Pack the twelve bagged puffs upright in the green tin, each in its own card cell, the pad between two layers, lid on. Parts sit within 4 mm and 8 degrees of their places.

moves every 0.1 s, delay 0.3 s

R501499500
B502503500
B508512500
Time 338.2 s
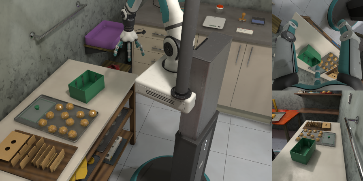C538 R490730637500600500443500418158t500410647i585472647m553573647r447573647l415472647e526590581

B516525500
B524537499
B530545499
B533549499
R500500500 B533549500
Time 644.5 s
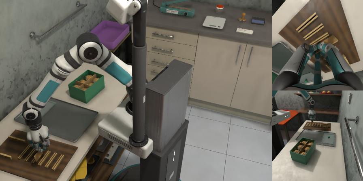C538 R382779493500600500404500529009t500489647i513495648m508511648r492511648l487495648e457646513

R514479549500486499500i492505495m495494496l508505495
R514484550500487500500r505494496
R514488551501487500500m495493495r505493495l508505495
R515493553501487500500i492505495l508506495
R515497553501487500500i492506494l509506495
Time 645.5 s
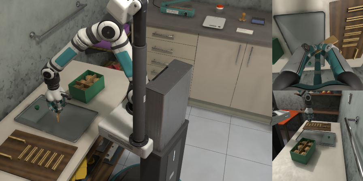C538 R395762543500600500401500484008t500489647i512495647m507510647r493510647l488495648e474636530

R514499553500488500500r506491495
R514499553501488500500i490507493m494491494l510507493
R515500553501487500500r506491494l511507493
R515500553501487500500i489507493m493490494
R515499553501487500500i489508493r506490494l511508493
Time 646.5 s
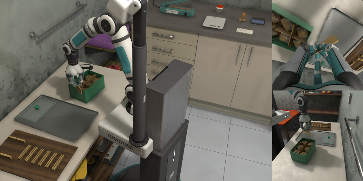C538 R411762600500600500420499440008t500489647i512496647m507510647r493510647l488496647e475639549

R515500551500487500500i488509492m493489493r507489493l512509492
R514503549500487500500i487509492l513509492
R512507544501488500500
R508511528501491500500i487509491m492489492l513509491
R504512512501494500500r508489492
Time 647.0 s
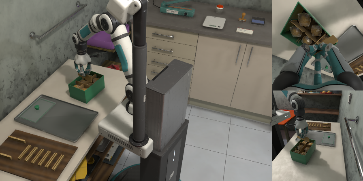C538 R420763631500600499438499422007t500489647i512496647m507510647r493510647l488496647e474647565

R502507503501497500500i487510491
R501502500m492488492r508488492l513510491
hold
Ri486510491
Ri486510490m492488491l514510490
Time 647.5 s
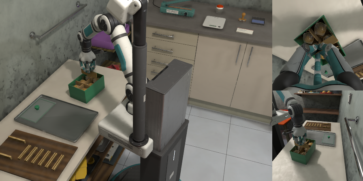C538 R423767642500600500448500414007t500489647i511496647m507510647r493510647l489496647e473651571

Rr508488491
Rr508487491
Rm492487491
Ri486511490
Rm491487491
Rl515511489
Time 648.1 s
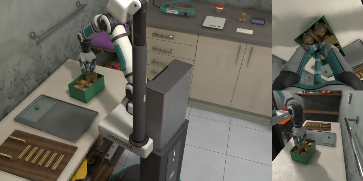C538 R423768641500600500448500414007t500489647i511496647m507510647r493510647l489496647e473651571

R500499499i485511489
hold
Rm491486491r509486491
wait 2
R502502499m491486490r509486490
R502506499499500500500l515512489
R502508499i485512488l516512488
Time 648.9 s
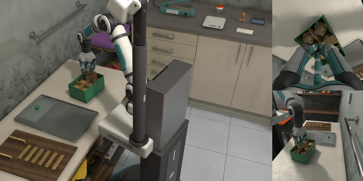C538 R423768641500600500448500414007t500489647i511496647m507510647r493510647l489496647e473651571

R501508500m491485490
R501508500i484512488m491485489
R501508500r509485489
R501507499
R501506499
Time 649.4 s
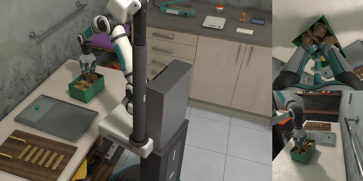C538 R423772641500600499448499414007t500489647i511496647m507510647r493510647l489496647e472652572

Rm490485489l516513487
R501501500i484513488
hold
Rl516513487
hold
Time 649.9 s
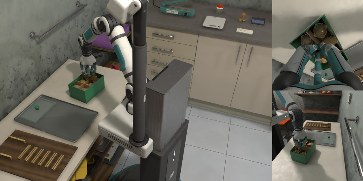C538 R423774641500600499448499414007t500489647i511496647m507509647r493509647l489496647e471653573

hold
R501504499l517513487
R501508499i483513487m490484489r510485489
R501511499
R501511499l517514487
R501509499i483514487r510484489
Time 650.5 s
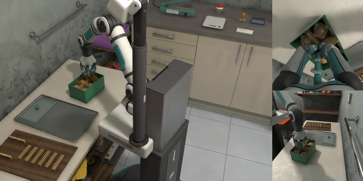C538 R423775641500600499448499414007t500489647i511496647m507509647r493509647l489496647e471654573

Ri484514487m490484488
hold
hold
Rr510484488
R501499500i484515487l517515487
hold
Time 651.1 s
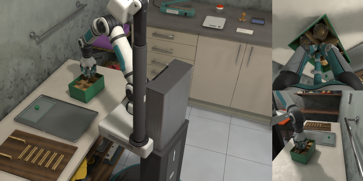C538 R423778641500600499448499414007t500489647i511496647m507509647r493509647l489496647e470655574

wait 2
Rt500499500r509484488l516515487
Rt500495500i488514488m493487489r507487489l512514488
Rt500492500i492512489m495490489r504490489l508512488
Rt500490500i497511489m498494490r502494490l504511489
Ri498510491m499494491r501494491l502510490
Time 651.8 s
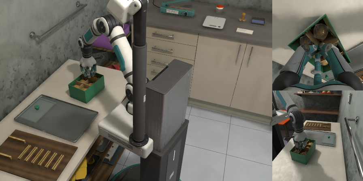C538 R423777641500600499448499414008t500488646i511496646m507510647r493510646l489496647e470655574

Rt500497500i499508493m500495493r500495493l502508493
Ri500507496m500495496r499495496l500507496
R501500499i501506498m501495498r499495498l499506498
R501502499i503505501m502496500r498496500l498505500
R501503499i504505502m503497501r497496501l496505502
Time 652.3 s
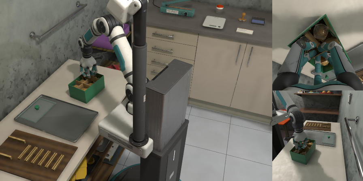C538 R423778641500600499448499414018t500479647i512498640m508513641r492513641l488498640e470655574

R501501500i505504503m503497502r496497502l495504503
R501499500i506503504m504498502r496498502l494503504
R501497500i507502504m505498502r495498502l493502504
R501493500i508501504m505499502r495499502l493501504
R501487500i508500504m505499502r495499502l493501504
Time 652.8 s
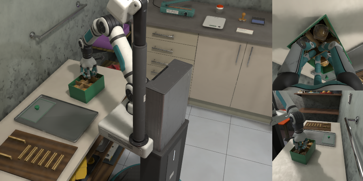C538 R423779641500600499448499414020t500479647i514498642m508513643r491513643l486498642e470655575

R501485500i507500503m505500502r496500502l493500503
R501486500i506499502l494499502
R501491500m503501501r498500501
Ri502499501m501501500r499501500l497499501
Ri499498500m500502500r501502500l501498500
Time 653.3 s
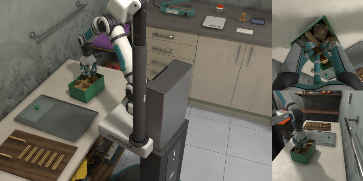C538 R423773642500600499448499414025t500479647i522497647m514514647r486515647l479497647e472653573

Ri497498499m498502500r502502500l503497499
Ri496498499
Rm498501500
R502499501
R504499505501500500500
